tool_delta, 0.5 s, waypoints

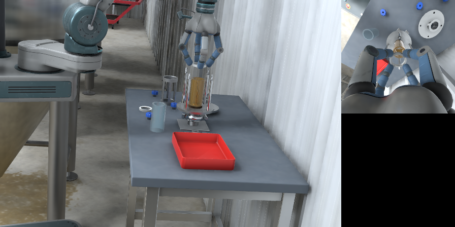R 128 351 1645, 0 100 0, 100 0 10, 42, tips 0 -30 157, 29 0 158, 0 31 157, -32 0 158. Camera 577, 3 31 95, 100 -10 0

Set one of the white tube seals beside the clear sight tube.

R462419499500500509485t500505498i491500497m500492497r509500497
